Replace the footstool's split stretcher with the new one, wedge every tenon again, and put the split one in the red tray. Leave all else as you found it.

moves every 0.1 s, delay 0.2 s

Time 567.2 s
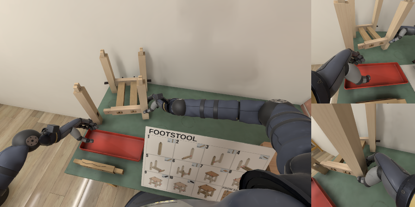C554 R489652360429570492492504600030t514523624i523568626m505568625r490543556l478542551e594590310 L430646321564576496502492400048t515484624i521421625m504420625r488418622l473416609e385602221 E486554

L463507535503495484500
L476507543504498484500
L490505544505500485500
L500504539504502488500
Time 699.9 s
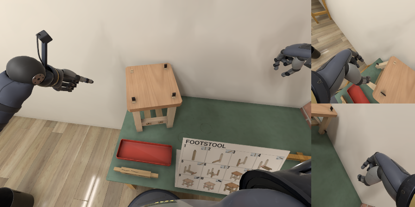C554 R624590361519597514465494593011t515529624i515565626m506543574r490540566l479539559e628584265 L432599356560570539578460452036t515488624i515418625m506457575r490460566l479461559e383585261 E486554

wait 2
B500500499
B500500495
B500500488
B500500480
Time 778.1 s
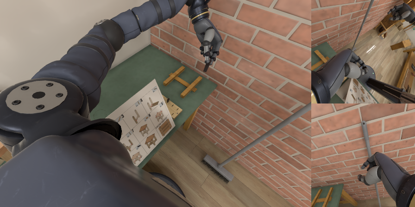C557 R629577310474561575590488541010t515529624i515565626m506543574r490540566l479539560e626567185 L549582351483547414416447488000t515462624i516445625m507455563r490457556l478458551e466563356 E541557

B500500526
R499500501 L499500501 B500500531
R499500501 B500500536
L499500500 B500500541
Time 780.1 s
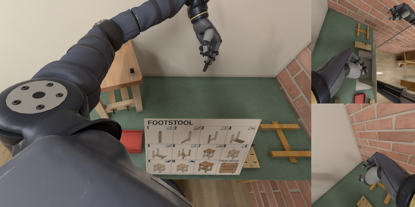C557 R629577311474561575590488542010t515529624i515565626m506543574r490540566l479539560e624567181 L548582351483547413416447488000t515462624i516445625m507455563r490457556l478458551e470563357 E541557

B500500588
B500500587
B500500586
B500500585
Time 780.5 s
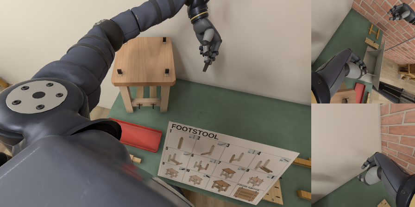C557 R629577311474561575590488542010t515529624i515565626m506543574r490540566l479539560e624567181 L548582351483547413416447488000t515462624i516445625m507455563r490457556l478458551e470563357 E541557

B500500583
B500500580
B500500578
B500500575
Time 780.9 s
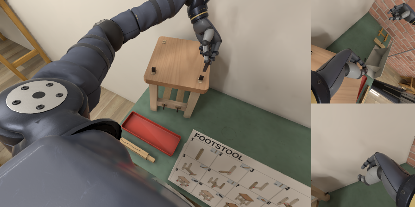C557 R629577311474561575590488542010t515529624i515565626m506543574r490540566l479539560e625567182 L548582351483547413416447488000t515462624i516445625m507455563r490457556l478458551e470563357 E541557

B500500572
B500500568
B500500565
B500500560
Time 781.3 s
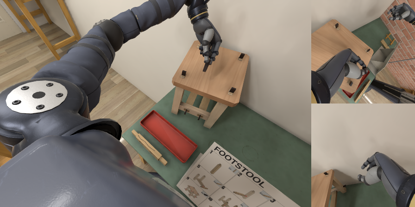C557 R629577311474561575590488542010t515529624i515565626m506543574r490540566l479539560e625567182 L548582351483547413416447488000t515462624i516445625m507455563r490457556l478458551e469563357 E541557

B500500556
L501500499 B500500551
B500500546
R501500499 B500500541
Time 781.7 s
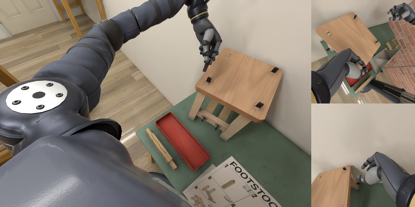C557 R629577311474561575590488542010t515529624i515565626m506543574r490540566l479539560e625567183 L548582351483547413416447488000t515462624i516445625m507455563r490457556l478458551e468563356 E541557

B500500536
B500500530
B500500524
R500500499 B500500519
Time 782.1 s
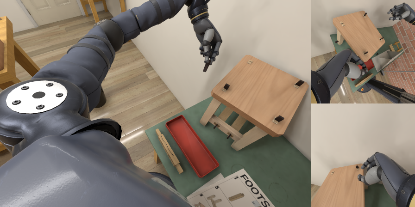C557 R629577311474561575590487542010t515529624i515565626m506543574r490540566l479539560e625567184 L549582351483547413416447488000t515462624i516445625m507455563r490457556l478458551e467563356 E541557

L501499499 B500500513
R501499498 B500500507
hold
L501500499
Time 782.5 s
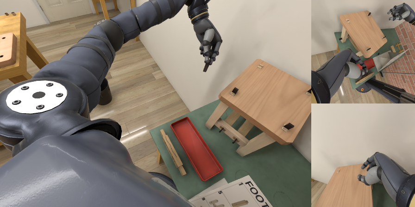C557 R629577311474561575590488541010t515529624i515565626m506543574r490540566l479539560e626567185 L549582351483547413416447488000t515462624i516445625m507455563r490457556l478458551e466563356 E541557

R500500500
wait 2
E499499
E485498
E457494
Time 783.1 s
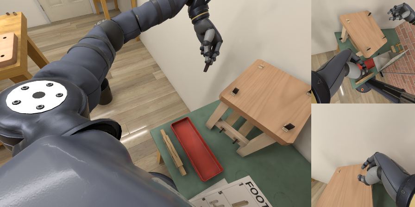C557 R629577311474561575590487541010t515529624i515565626m506543574r490540566l479539560e626567185 L549582351483547413416447488000t515462624i516445625m507455563r490457556l478458551e466563356 E541557

E423490
E392486
E371484
E365483
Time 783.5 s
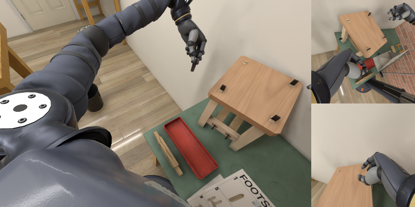C556 R617578327464561570583487554010t515529624i515565626m506543574r490540566l479539560e632567203 L532582356495547412418447476000t515462624i516445625m507455563r490457556l478458551e449564349 E533556

E375484
E400487
E435492
hold
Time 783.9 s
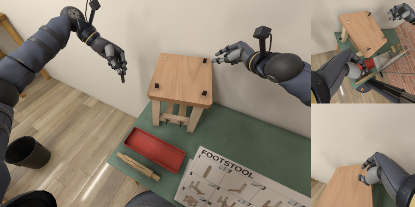C552 R551579372432561541543488590010t515529624i515565626m506543574r490540566l479539560e629568274 L464583352542547422443447437000t515462624i516445625m507455563r490457556l478458551e397565303 E502552

hold
hold
hold
hold
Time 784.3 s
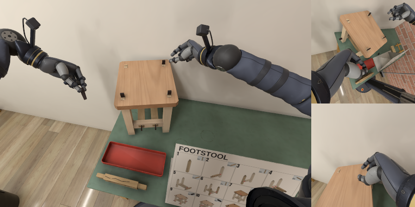C551 R519579379425561525522488597010t515529624i515565626m506543574r490540566l479539560e617569300 L438584340558547433458447426000t515462624i516445625m507455563r490457556l478458551e384565278 E489551

hold
R509508495495500497500t500498500i500502500 L501512501495494499500
R518517491490500495500t500489500i500510500 L501524502491488498500
R524524489487501493500t500483500i500517500 L501531502489486498500
R525528489485501492500 L501530502489486498500
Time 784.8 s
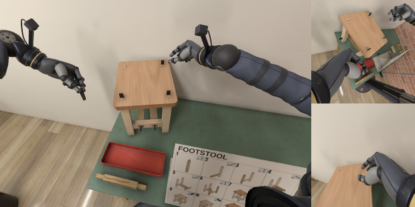C551 R520581379426563523521490597011t515529624i515565626m506543574r490540566l479539560e617568300 L438586340561545434460446426000t515462624i516445625m507455563r490457556l478458551e384566277 E489551

R524532491486499491500 L501530503489486498500
R522535495489497492500 L501530503489485498500
R516540498495493495500 L501530502489485498500
R510542499501489499500 L501530501489486498500
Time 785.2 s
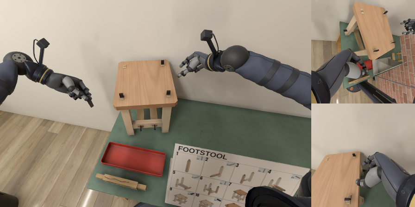C551 R530593374434574510522507597035t515513624i515582626m506543574r490540566l479539560e621565296 L439598342575533442474435429000t515462624i516445625m507455563r490457556l478458551e383573273 E489551

R503544496504487503500 L501529501488486498500
R499543492506487505500 L502529502488486498500e499508492
R494540484506488507500 L502529502489486498500
R489534478506490508500e502507493 L501530502489485499500
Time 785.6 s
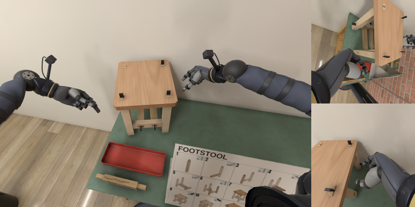C551 R535610372435576499508508599036t515511624i515582626m506543574r490540566l479539560e623568293 L440610343587521455486424437000t515462624i516445625m507455563r490457556l478458551e383578269 E489551

R487525474504494508500e502507492 L501530501489485499500
R486517473502497507500 L502529501489486498500
R488510476500499505500 L502529501489486498500
R490506480499500504500 L502529501489485498500
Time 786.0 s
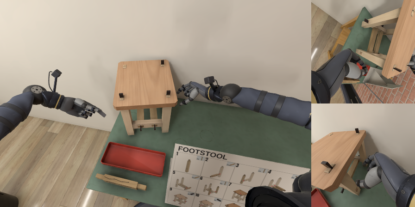C551 R531625364428569495493500600036t515511624i515582626m506543574r490540566l479539560e624571289 L441623344595513472496414449000t515462624i516445625m507455563r490457556l478458551e383582266 E489551

R494503489 L503529501489485498500
L503529501489486498500
L503528501489486498500
L502528502489485498500
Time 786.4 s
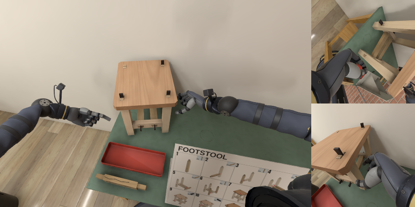C551 R526628356424565494492500600036t515511624i515582626m506543574r490541566l479539560e625576285 L442635346599506491503407464000t515462624i516445625m507455563r490457556l478458551e384587263 E489551

L502529502489485499500
L503529501488486499500
L504528501489486498500
L503528501489486498500
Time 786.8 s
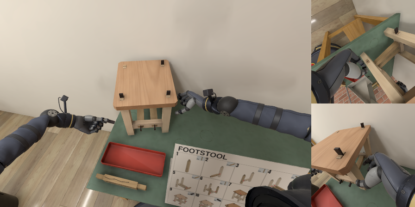C551 R526628356424565494492500600036t515511624i515582626m506543574r490540566l479539560e624576285 L443647347599504511506402480000t515462624i516445625m507455563r490457556l478458551e387592261 E489551

L503525501490487498500e505506501
L505521502492490499500
L511512504495498500500
L516504504498505500500
